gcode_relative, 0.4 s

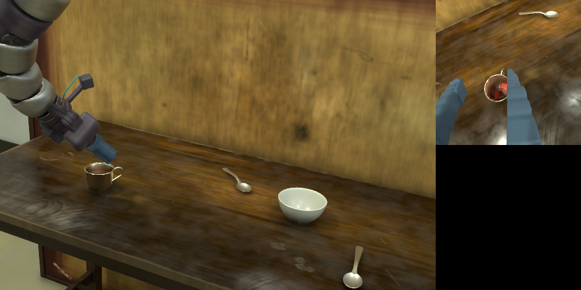R 480 292 102, 63 32 -71, 43 -90 -2, 90. Camera 306 -834 592, 34 86 -37, 94 -34 6

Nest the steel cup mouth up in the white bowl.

G91 G1 X-0.1 Y-5.1 Z-1.6 A-0.1 B-0.5 C-3.3 S89.6
